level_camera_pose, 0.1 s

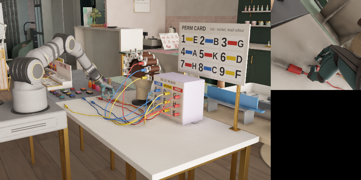R -161 474 1648, 3 100 -6, 92 0 40, 11, tips 15 23 90, 15 56 91, 5 37 62. Base. Camera 486, 0 25 97, 100 0 0
R460618662503600494592500540011t500500500i500500500m500500500 B500500500

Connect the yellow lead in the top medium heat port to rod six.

R463614659495600503589503546011t500499500i500501500
